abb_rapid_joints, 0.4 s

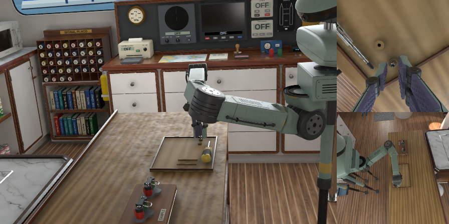R joints -27 107 80 118 70 91 -141, 563 -236 40, 0 1 -100, 75 -66 -1, 19. Torso joints 619. Base. Camera 584 1419 685, 6 -95 -31, -100 -4 -7
MoveAbsJ [-26.8,107.3,80.1,117.8,69.9,90.9,-140.9], vmax, fine, tool0;
g_MoveTo 19.2;
Set_torso [619.4];
Set_base [0.0,0.0,0.0];

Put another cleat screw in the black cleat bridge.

g_MoveTo 5.9;
Set_base [-0.2,0.0,0.0];
